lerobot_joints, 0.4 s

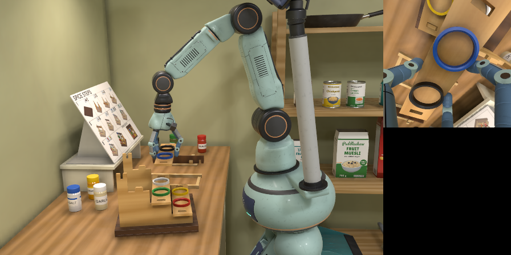R joints 1 1 122 -1 45 9, 366 -11 1026, 5 -1 -100, 99 -16 5, 71, tips 0 -49 147, 35 21 146, -36 21 146. Torso joints 270. Base. Camera 428 1373 1445, -12 -97 -23, -99 13 -3
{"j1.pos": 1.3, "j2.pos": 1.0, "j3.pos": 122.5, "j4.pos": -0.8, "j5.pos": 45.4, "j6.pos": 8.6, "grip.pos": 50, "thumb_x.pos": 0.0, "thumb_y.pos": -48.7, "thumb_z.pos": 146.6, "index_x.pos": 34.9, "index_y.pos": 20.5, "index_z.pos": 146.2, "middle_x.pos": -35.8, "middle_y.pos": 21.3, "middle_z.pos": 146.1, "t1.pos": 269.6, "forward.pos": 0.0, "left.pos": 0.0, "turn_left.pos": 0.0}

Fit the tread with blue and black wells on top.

{"j1.pos": -12.5, "j2.pos": 8.1, "j3.pos": 111.1, "j4.pos": -3.1, "j5.pos": 50.3, "j6.pos": 22.0, "grip.pos": 40, "thumb_x.pos": 0.0, "thumb_y.pos": -40.3, "thumb_z.pos": 145.8, "index_x.pos": 33.6, "index_y.pos": 14.6, "index_z.pos": 145.3, "middle_x.pos": -35.0, "middle_y.pos": 16.2, "middle_z.pos": 145.4, "t1.pos": 269.6, "forward.pos": -0.2, "left.pos": 0.1, "turn_left.pos": 0.0}
